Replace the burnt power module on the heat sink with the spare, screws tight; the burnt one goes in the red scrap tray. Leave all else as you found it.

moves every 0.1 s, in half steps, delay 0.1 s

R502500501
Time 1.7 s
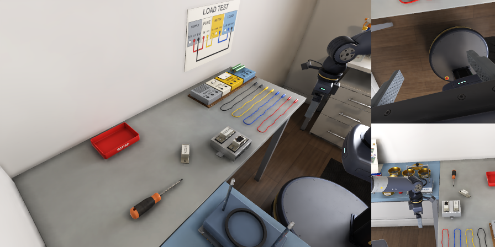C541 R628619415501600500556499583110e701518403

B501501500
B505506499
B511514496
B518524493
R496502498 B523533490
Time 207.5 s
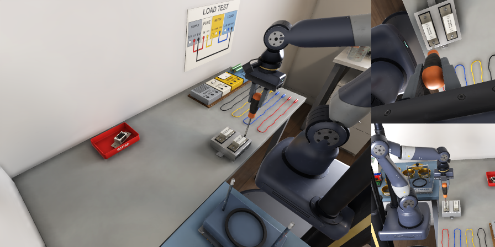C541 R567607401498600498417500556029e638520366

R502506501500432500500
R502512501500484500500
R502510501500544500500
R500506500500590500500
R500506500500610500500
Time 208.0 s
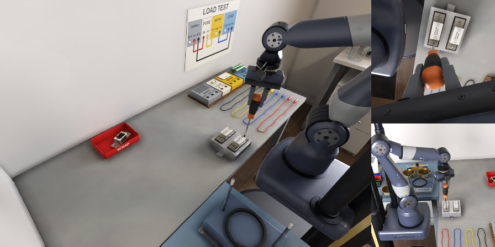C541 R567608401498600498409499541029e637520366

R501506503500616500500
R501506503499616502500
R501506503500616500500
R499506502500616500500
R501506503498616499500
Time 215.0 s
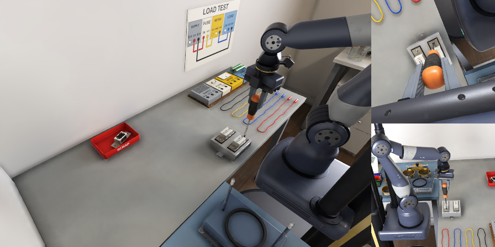C541 R567609402503600501543499410029e636519367

R501506498500608500500
R500506500500568500500
R502506501498526499500
hold
hold
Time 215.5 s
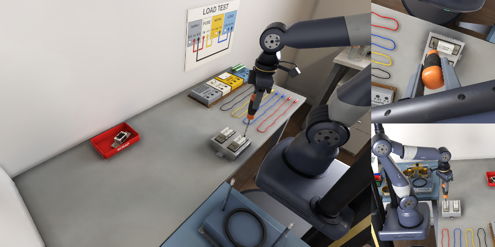C541 R567609402503600499482500402029e636519367

R500498500
R500492500500492500500
R502490501500454500500
R502494501500412500500
R499498502500390500500
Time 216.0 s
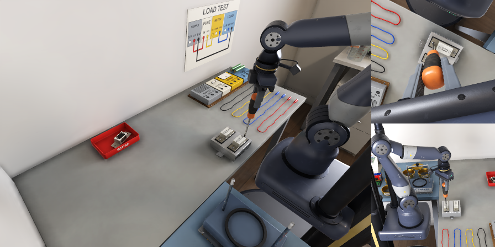C541 R567607402503600500516499401029e636520367

R499500502500386500500
R501500503500386500500
R501500503500388500500
R500500500500386500500
R500500500500384500500
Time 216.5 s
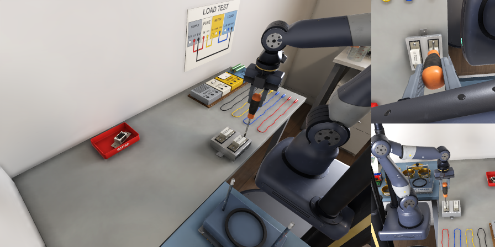C541 R567608402502600503594499466029e638520367

R500498500500386500500
R499498502500388500500
R499500502500388500500
R500500500500386500500
R500500500500386500500
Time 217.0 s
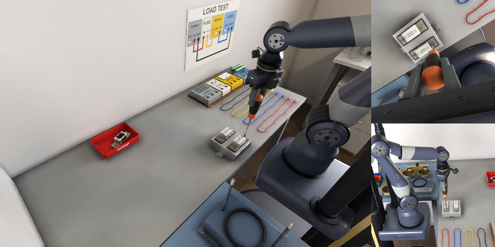C541 R567608402499600502574499567029e639520366

R500500500500386500500
R500498500500388500500
R500498500500388500500
R502500501502386501500
R502500501502384501500
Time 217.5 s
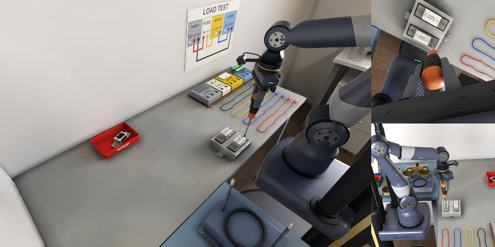C541 R567608402497600500477500597029e639520365

R502498501500386500500
R500500500501386498500
R500500500502386501500
R502500501500392500500
R502506501500434500500
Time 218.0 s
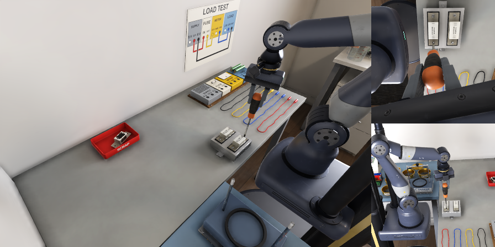C541 R567608401499600498404500529029e637520366

R500512500500484500500
R500510500500544500500
R500506500500590500500
R500506500500612500500
R501506503500616500500
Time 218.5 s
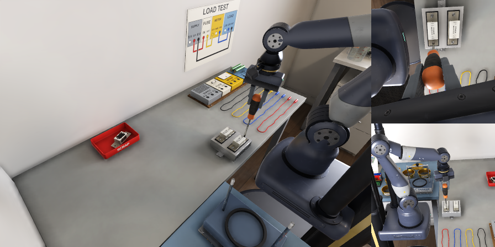C541 R567609401498600499426499567029e638520366

R501506503499616502500
R501506503500618500500
R501506503500616500500
R501506503498616499500
R502506501500616500500
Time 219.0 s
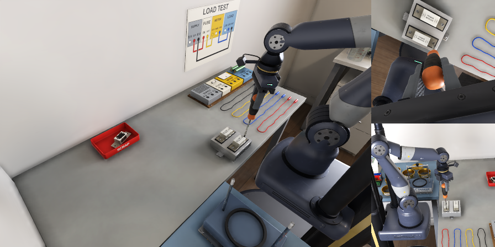C541 R567609402498600501523499597029e638520366

R502506501500616500500
R502506501500616500500
R502506501498616499500
R504506502497616501500
R504506502497616501500
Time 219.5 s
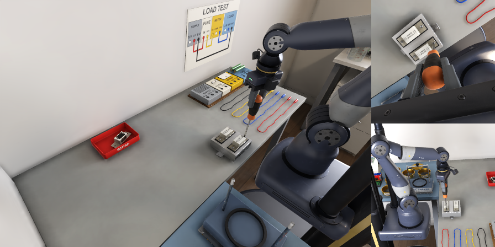C541 R567609402500600503597499526029e638520366

R502506501498616499500
R503506499498618499500
R503506499500616500500
R503506499500618500500
R502506501498618499500
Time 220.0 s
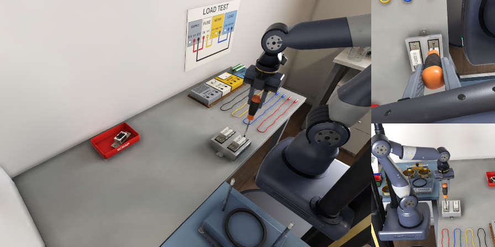C541 R567609402502600502569500428029e637520367

R502506501498616499500
R501506498500614500500
R501506498500608500500
R502506501500568500500
R502506501500526500500
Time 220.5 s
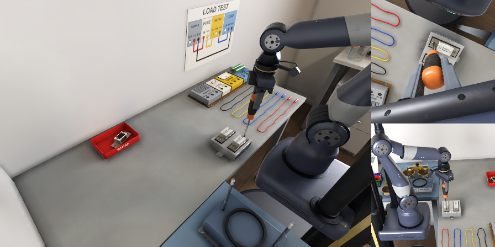C541 R567609402503600499485500401029e636519367

R502506501500506500500
hold
R500504500
R500498500
R502492501500494500500
R502490501500454500500
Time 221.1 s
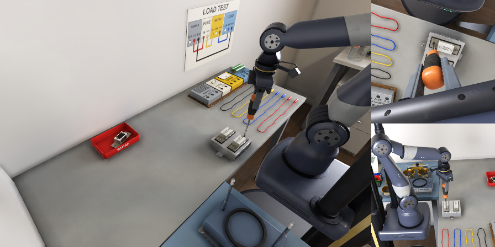C541 R567609402503600499483500401029e636520367

R502494501500410500500
R499498502500388500500
R499500502500386500500
R499500502500388500500
R501500503500386500500
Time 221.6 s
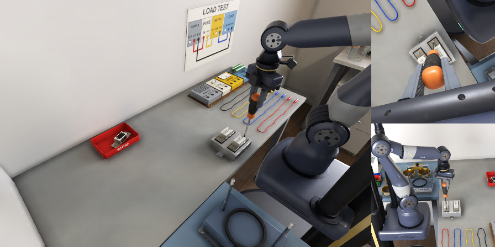C541 R567608402503600502564500423029e637520367

R501500503500386500500
R500500500500386500500
R500498500500386500500
R500498500500386500500
R499500502500386500500
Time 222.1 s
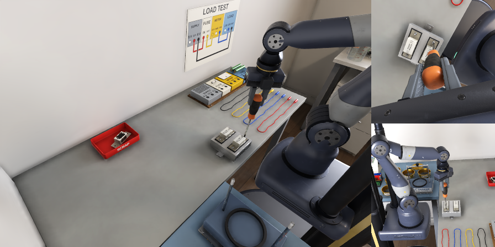C541 R567608402500600503598499519029e639520366

R499500502500386500500
R500500500501384498500
R500498500503384499500
R500498500500384500500
R500500500500386500500
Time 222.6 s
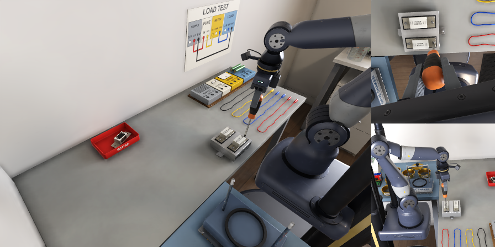C541 R567608402498600502529499596029e639520365

R500500500500388500500
R502500501500388500500
R502500501500386500500
R500498500500386500500
R500498500502384501500
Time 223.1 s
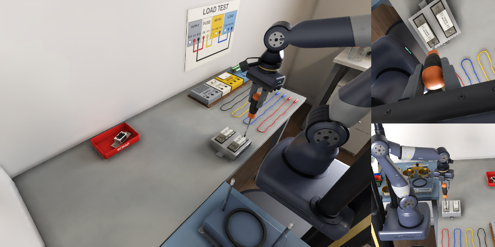C541 R567608402498600498431500572029e638520366

R502500501502394501500
R503508499500434500500
R502512501500482500500
R500510500500540500500
R499504502500586500500
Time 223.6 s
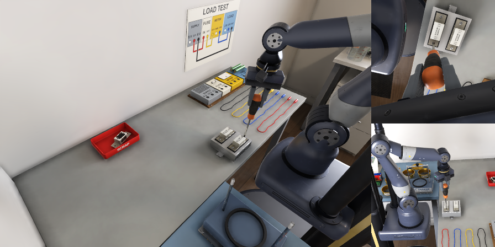C541 R567609401499600498403499524029e637520366

R499504502500604500500
R501504503500608500500
R501504503500610500500
R501504503500612500500
R502504501500610500500
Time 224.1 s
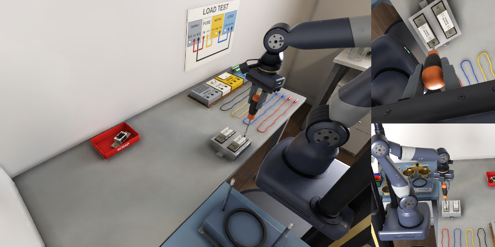C541 R567609402497600500464499593029e638520366

R502504501500610500500
R501504503498612499500
R501504503498610499500
R502504501500608500500
R502504501500602500500
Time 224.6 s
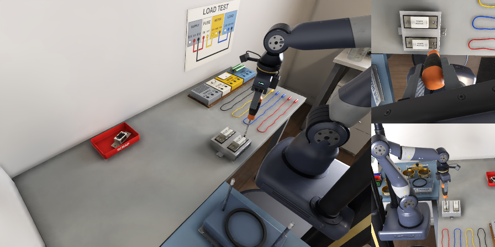C541 R567609402498600502560499580029e639520366

R502504501498566499500
hold
R502504501500506500500
hold
hold
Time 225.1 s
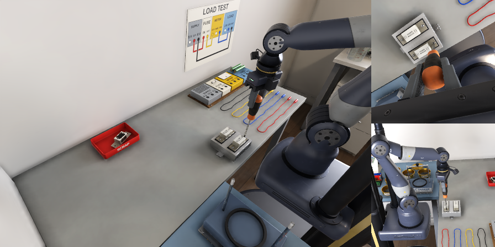C541 R567609402499600503586499552029e638520366

R502506501500518500500
R502506501500534500500
R502506501498540499500
R502506501498540499500
R502506501500540500500
